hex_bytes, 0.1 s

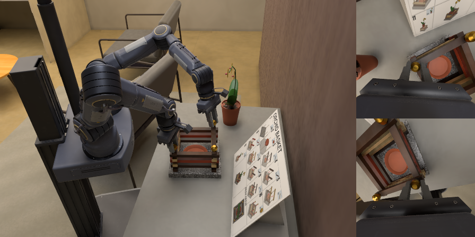R -65 784 881, 9 98 17, -42 20 -88, 26. L 107 786 1028, 20 97 -15, -61 0 -79, 25. Base. Camera 937, -4 59 81, 100 6 0

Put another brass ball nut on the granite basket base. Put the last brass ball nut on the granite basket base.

8057FC8017FB871A5DFFC8028038017A67FF960FFF800800800
